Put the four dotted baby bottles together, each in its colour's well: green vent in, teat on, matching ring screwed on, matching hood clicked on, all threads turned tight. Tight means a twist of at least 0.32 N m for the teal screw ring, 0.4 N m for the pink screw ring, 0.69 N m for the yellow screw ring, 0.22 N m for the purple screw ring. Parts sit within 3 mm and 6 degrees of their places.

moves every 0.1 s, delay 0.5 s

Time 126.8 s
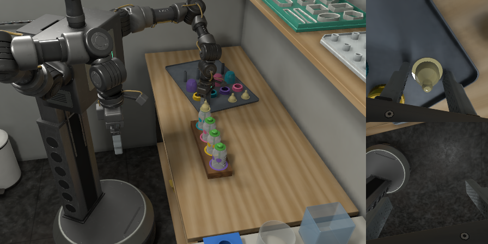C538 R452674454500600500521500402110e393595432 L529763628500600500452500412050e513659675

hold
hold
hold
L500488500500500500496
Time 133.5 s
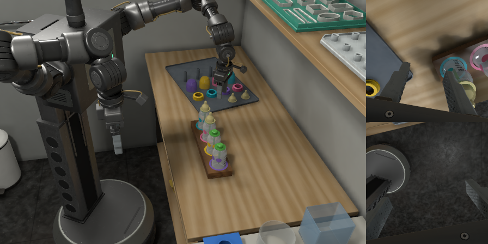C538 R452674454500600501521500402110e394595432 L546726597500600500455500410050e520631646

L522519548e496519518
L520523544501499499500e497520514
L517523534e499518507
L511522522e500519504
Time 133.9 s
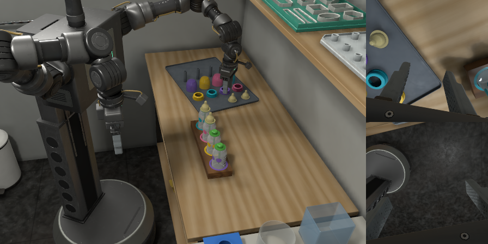C538 R452674454500600501521500402110e394595432 L555733618500600500456500410050e518638659

L505518509e501516503
L501511502
hold
hold
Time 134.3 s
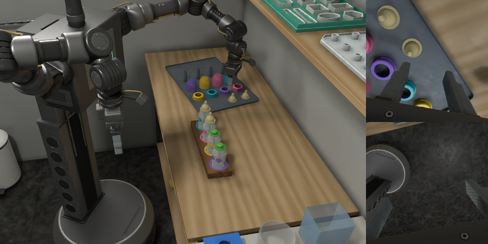C538 R452674454500600500521500402110e394595432 L563741637500600500457500410050e516645667

hold
L500510500
L500521500
L500530500
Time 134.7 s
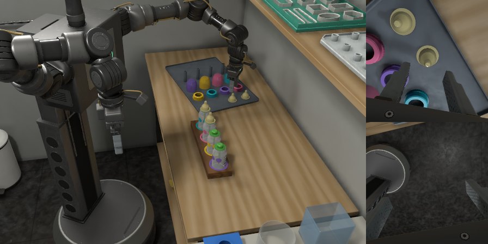C538 R452674454500600500521500402110e394595432 L565748643500600500457500409050e516651668

L500531499
L500527500
L499518500
L500509500
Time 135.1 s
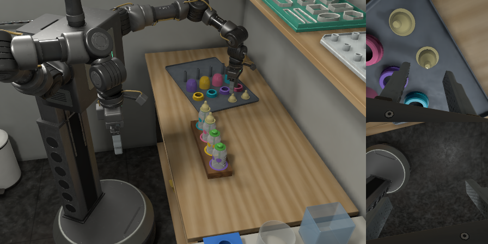C538 R452674454500600500521500402110e394595432 L565751643500600500457500409050e516652668

hold
hold
L500499500499500500471
hold
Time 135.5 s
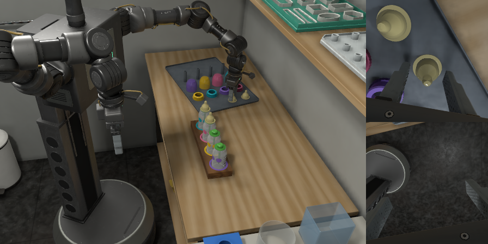C538 R452674454500600500521500402110e394595432 L565762643500600500458500409050e517659665

hold
hold
hold
hold
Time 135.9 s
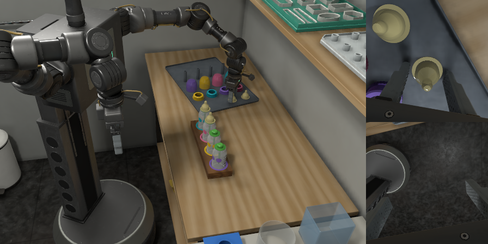C538 R452674454500600500521500402110e394595432 L565763643500600500457501409050e518661664

hold
hold
L500490499
L499481497
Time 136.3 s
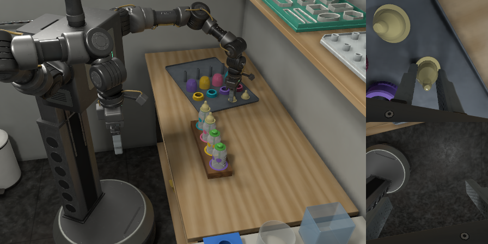C538 R452674454500600500521500402110e394595432 L565763643500600500458500409027e517661665

L496477490
L492479481
L489477468
L486475458
L484474452501499501500
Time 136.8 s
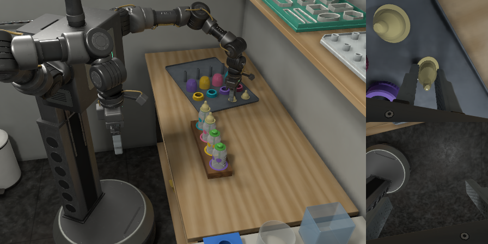C538 R452674454500600500521500402110e394595432 L565762643500600500457500409025e517660665

L483475451e507483479
L482475450
L482475451
L483475451499499500500
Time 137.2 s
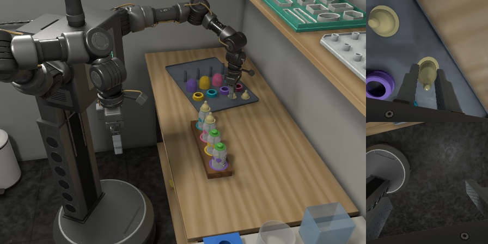C538 R452674454500600500521500402110e394595432 L563753636501600500458500409025e517654665

L483476450
L483477450e504479464
L482477449e503477458
L482477449500499500500e501480459
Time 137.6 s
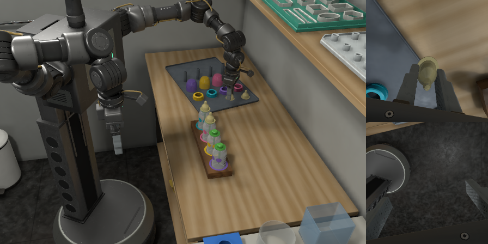C538 R452674454500600501521500402110e393595432 L556742613500600501458501409025e521647655

L482477450e498480458
L482477449e496479456
L482478450e494481455
L482480449
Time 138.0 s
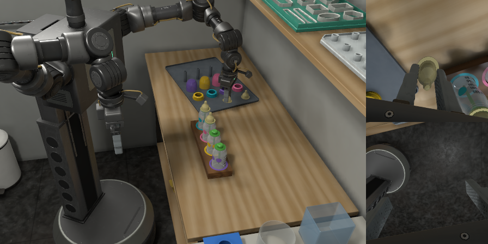C538 R452674455500600500521500402110e394595432 L551733596500600500459500409025e523643645

L482481448500499501500e489485453
L482483448e486484451
L482487449500499500500e484488452
L484496455
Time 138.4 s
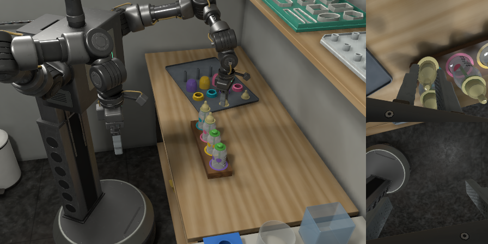C538 R452674454500600500521500402110e394595432 L545724576501600500460500408025e523634629

L487505463
L492517474
L495527485
L498528494
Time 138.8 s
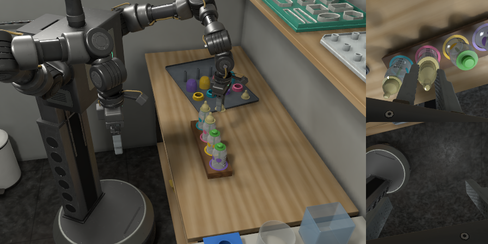C538 R452674454500600500521500402110e394595432 L538717555500600500461500408025e519628610

L499521498
L500511500
hold
L500500501
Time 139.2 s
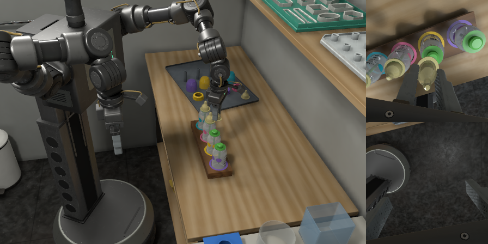C538 R452674454500600500521500402110e394595432 L534718539500600500461500408025e515629595

hold
hold
L499505500
L499510500
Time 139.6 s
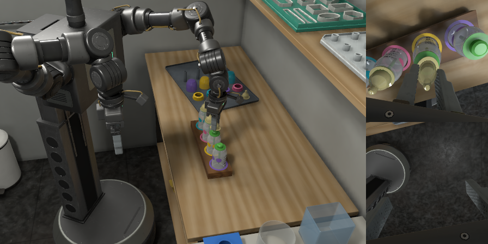C538 R452674454500600500521500402110e394595432 L533727537500600500461500408025e516635592

L499511500
L500508501
L500506500
L500506500
L500508500
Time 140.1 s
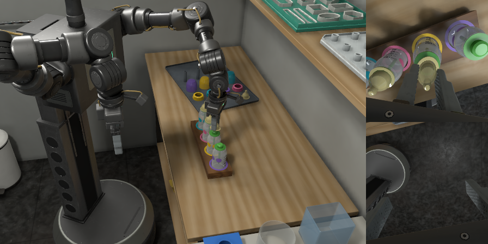C538 R452674454500600500521500402110e394595432 L533728537500600500461500408025e516637592

L500509501
L500509501
L501505500500500500512
hold
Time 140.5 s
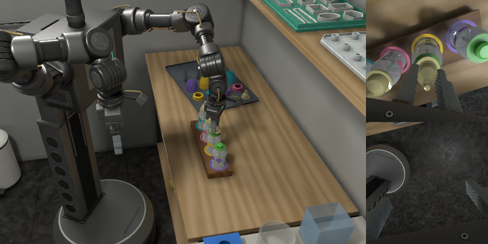C538 R452674454500600500521500402110e394595432 L533730537500600500461500408026e516638592

hold
hold
L500500500
hold
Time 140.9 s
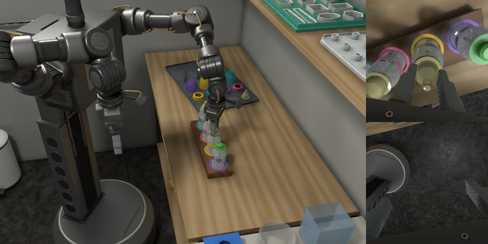C538 R452674454500600501521500402110e393595432 L533733538500600500461500408031e517640592

hold
hold
hold
L500488500
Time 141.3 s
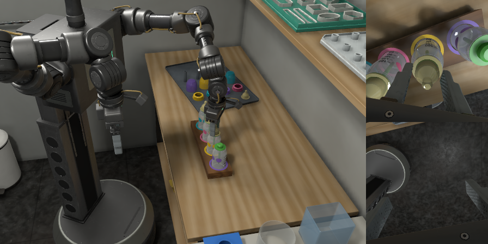C538 R452674454500600500521500402110e394595432 L533733537500600500461500408042e517640592

L500476500500500500508
L501467501
L501468505
L506477513
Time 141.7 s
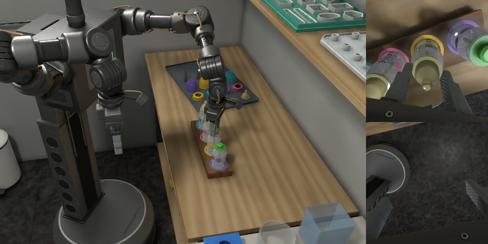C538 R452674454500600500521500402110e394595432 L533733537500600500461500408042e517640592

L512487524
L519498537
L523505547e512496539
L525509553
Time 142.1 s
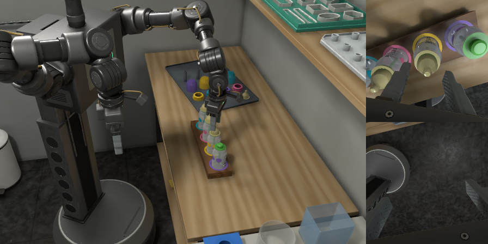C538 R452674454500600501521500402110e394595432 L533724538500600500461500408050e516635593

L525510553
L525511553
L526513553
L526513552
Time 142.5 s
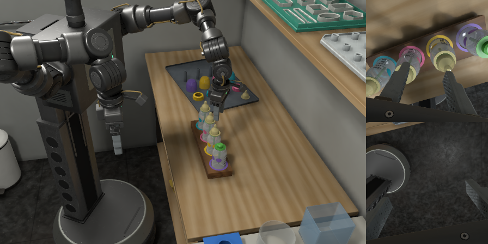C538 R452674454500600501521501402110e393595432 L538719548500600500461500408050e518630601

L526514553
L526513553
L526514553
L526513552e500513533
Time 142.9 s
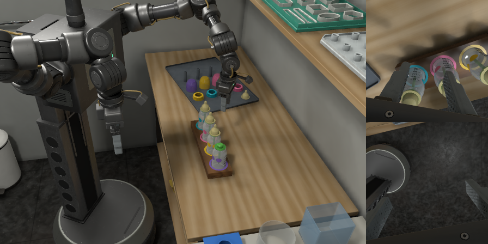C538 R452674454500600501521500402110e394595432 L547723570500600500461500408050e522631619

L526514552500499500500
L525514552e499517527
L525514552e499519523
L525514552e499518518
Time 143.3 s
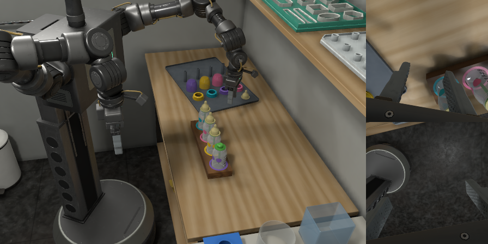C538 R452674454500600501521500402110e394595432 L557729591500600500461500408050e523634635

L526515552e499517514
L526516552e500519510
L525515552e500521504
L523516549e501525497
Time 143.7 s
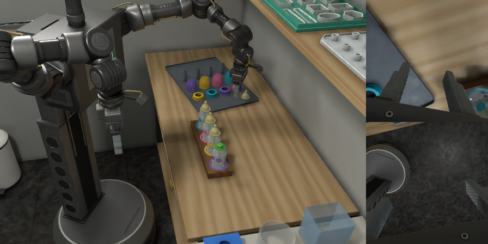C538 R452674454500600501521500402110e394595432 L566735612500600500462499408050e522640646

L521516542
L515515529
L510512517
L504507508
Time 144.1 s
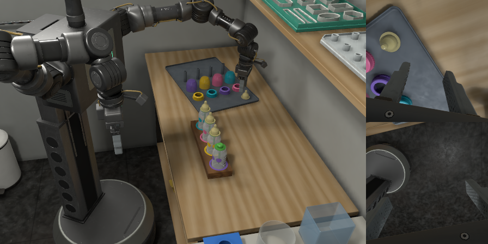C538 R452674454500600501521500402110e393595432 L576741634500600499462499407050e522647652

hold
hold
hold
hold
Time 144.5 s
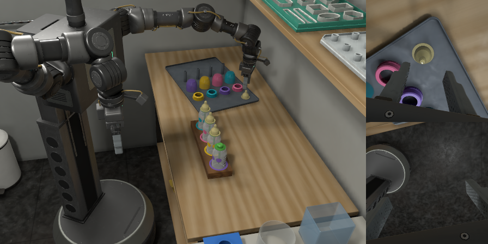C538 R452674454500600500521500402110e394595432 L582747649499600499462499407050e523657649

L500510499
L500521499
L500530499
L501532500
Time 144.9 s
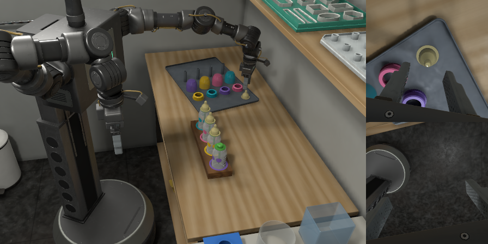C538 R452674454500600500521500402110e394595432 L583748650500600500462500407050e523659647

L501527500
L500518500
L500509500
hold
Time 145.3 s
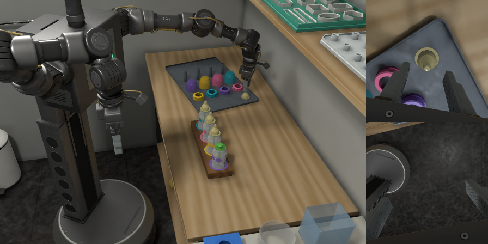C538 R452674454500600500521500402110e394595432 L583753650500600500462500407050e523662646

hold
L500500500500500500471
hold
hold
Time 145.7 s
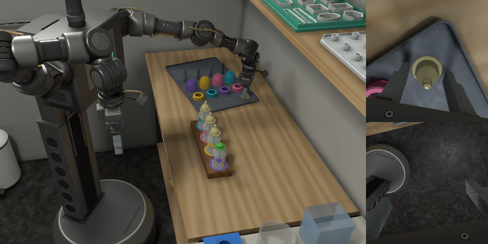C538 R452674454500600500521500402110e394595432 L583763650500600500462500407050e522672641

hold
hold
hold
hold
hold
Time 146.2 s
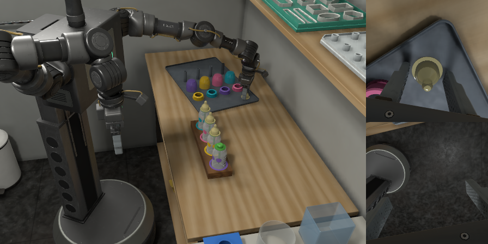C538 R452674454500600500521500402110e394595432 L583763650500600500462500407043e522673640

hold
L500490500
L499481498
L496478489
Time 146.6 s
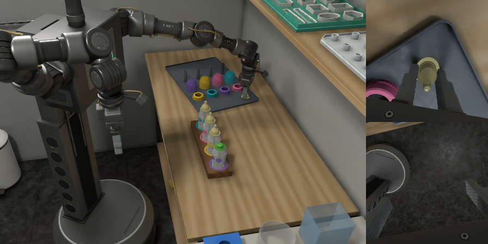C538 R452674454500600500521500402110e394595432 L583763650500600500462500407026e522673640

L491480479
L486480465
L483478456
L480477450
L479478449
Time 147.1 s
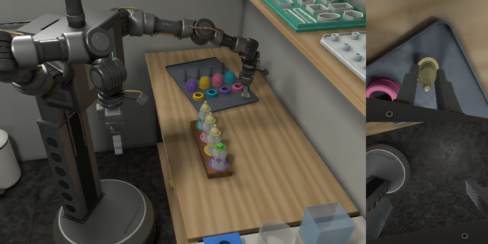C538 R452674454500600500521500402110e394595432 L583759649500600500462500407025e523667644

L479479447
L480479447500499500500
L479480448
L479480448e502484476
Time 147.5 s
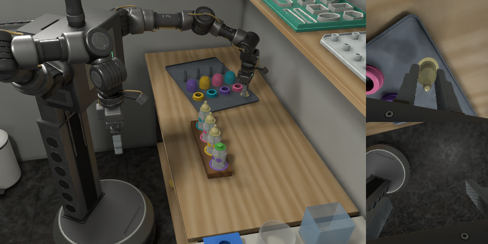C538 R452674454500600500521500402110e394595432 L579752637500600500462500407025e523659649

L479480447e502481472
L480480448e501482469
L479480448e500482465
L479481447500499501500e498482464
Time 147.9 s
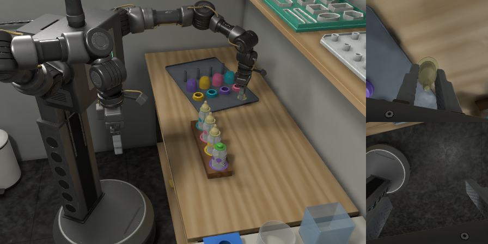C538 R452674454500600500521500402110e394595432 L572743616501600500463500407025e523653647

L480481448e496481462
L479482448e494483460
L479480447e492484459
L479482448e490487458
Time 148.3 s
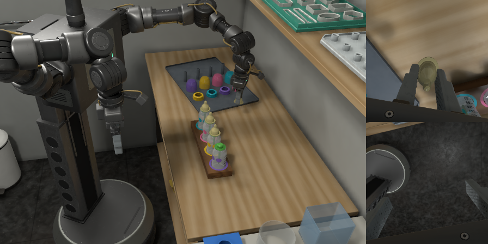C538 R452674454500600500521500402110e394595432 L565735595501600500463501407025e524646637

L480483447e487486457
L480483446499499500500e484485454
L479484446e482490452
L479485447
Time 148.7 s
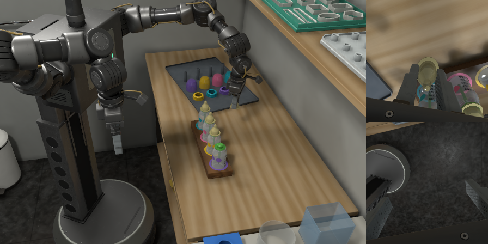C538 R452674454500600500521500402110e394595432 L556727571500600501464500407025e523637617

L478487445
L479490447
L480498450
L483506457
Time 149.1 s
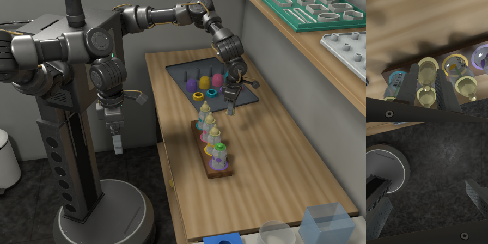C538 R452674454500600500521500402110e394595432 L550721553500600500464500407025e519633603

L488518469
L493526481
L498527492
L500521497
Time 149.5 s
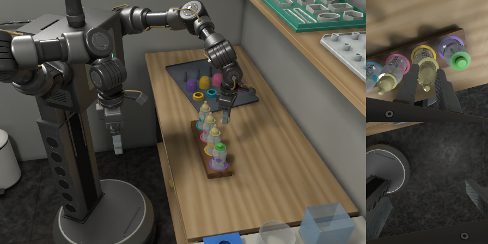C538 R452674454500600500521500402110e394595432 L542715531500600500465500406025e511632583

L500512500
hold
hold
hold
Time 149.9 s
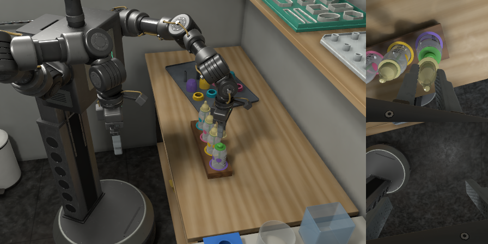C538 R452674454500600501521500402110e394595432 L537721517500600500465500406025e502640568

hold
L501506501
L501511501
L500511501
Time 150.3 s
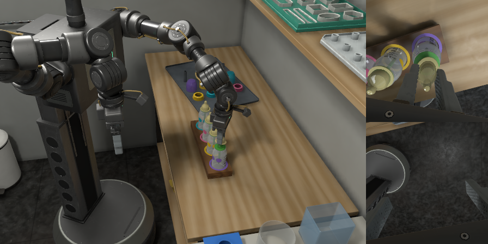C538 R452674454500600500521500402110e394595432 L537727516500600500465500406025e502644567

L500507500
L500506500
L499507501501499500500
L499509501
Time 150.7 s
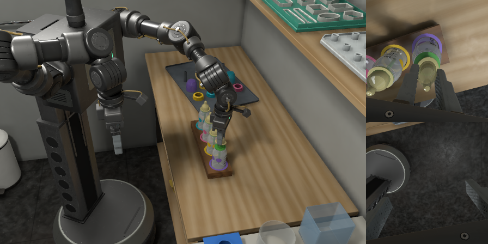C538 R452674454500600501521500402110e394595432 L537728516500600500465500406025e502644567

L500510500
L500510500
L500509500500500501512
hold
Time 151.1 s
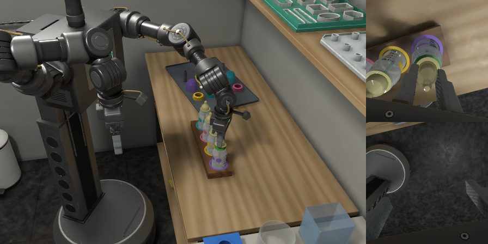C538 R452674454500600500521500402110e394595432 L537730516500600500465500406027e502646566

hold
hold
hold
hold
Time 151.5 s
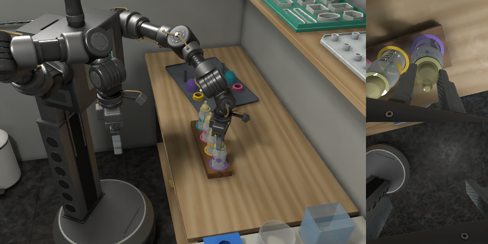C538 R452674454500600501521500402110e394595432 L537733516500600500466500406031e501648565

L500488501
L500476501500500499532
L501467502
L500468504500500500500
L503475513500498501500
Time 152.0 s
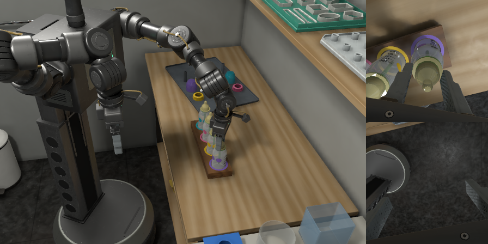C538 R452674454500600500521500402110e394595432 L537733516500600500466500406042e501648566

L507487524500496501500e519481528
L513497540500493500500
L515502550500491500500
L516505556500489500500
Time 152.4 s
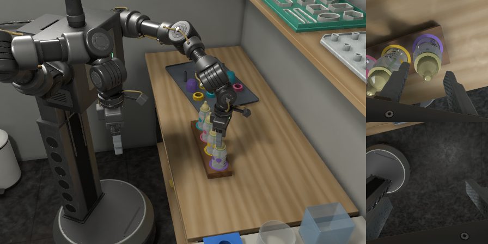C538 R452674454500600501521500402110e394595432 L537726517501600500466500406059e502643567

L516507557500488500500
L515509556500488500500
L516509556500487501500
L516510556500487501500
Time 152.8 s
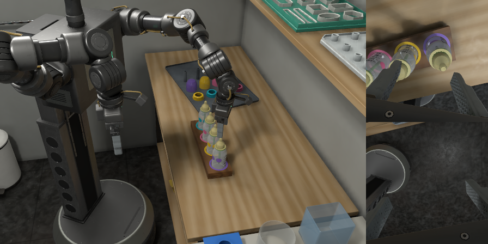C538 R452674454500600501521501402110e394595432 L540720528500600500472500404074e511635583

L516510557500486500500
L516511557500486500500
L516510556500485500500e505503548
L516511556501485500500
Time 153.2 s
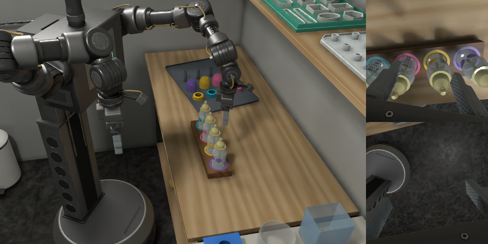C538 R452674454500600501521500402110e394595432 L545722548501600500486500401074e519635601

L516510555501485500500
L516511556500485500500
L517511557500485500500
L516511556500486500500
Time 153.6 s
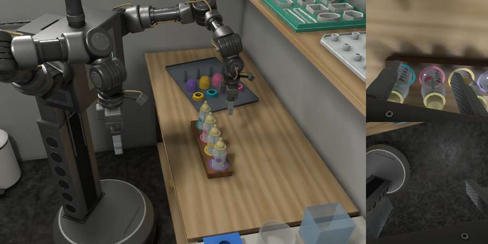C538 R452674454500600501521500402110e394595432 L551726570500600500505500400074e523638622

L516511556500485500500
L516512556500485500500
L516512556501485500500
L516511556501486500500e493506526
